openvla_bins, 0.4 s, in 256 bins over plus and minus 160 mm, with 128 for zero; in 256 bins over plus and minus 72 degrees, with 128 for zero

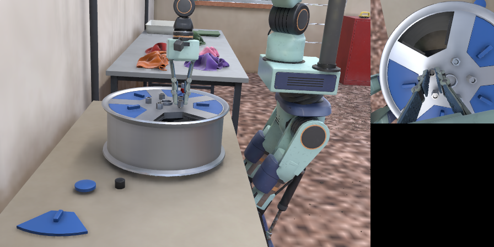R -15 -82 1317, -4 97 22, -99 -1 -13, 18. Base. Camera 567, 5 -94 -33

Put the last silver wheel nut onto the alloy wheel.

130 128 128 124 213 158 0 128 128 128
